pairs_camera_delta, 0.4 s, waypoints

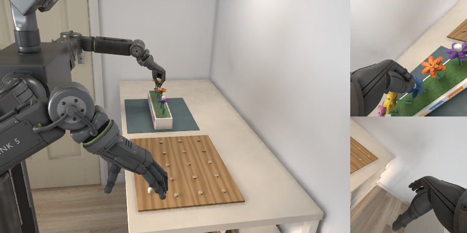R -75 135 591, -4 90 43, 100 0 9, 81, tips 13 -10 103, 18 89 104, 3 90 105, -11 90 102, -24 88 86. L -80 -153 1522, -3 90 43, -98 5 -17, 0, tips 14 -37 104, 20 -43 105, 5 -38 102, -9 -36 48, -19 -35 43. Base. Camera 661, 4 -91 -42

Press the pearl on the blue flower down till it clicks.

R: position x=+3 y=-1 z=+2 rotation rx=-0.2 ry=-0.1 rz=+0.1 | L: position x=+1 y=-3 z=+0 rotation rx=-0.3 ry=-0.3 rz=+0.6 thumb thumb_x=+0 thumb_y=-11 thumb_z=-4 index index_x=-2 index_y=+6 index_z=-2 middle middle_x=+0 middle_y=+1 middle_z=+1 ring ring_x=+0 ring_y=+0 ring_z=-1 little little_x=+0 little_y=+0 little_z=+0 | base forward=+0 left=+0 turn_left=+0.0
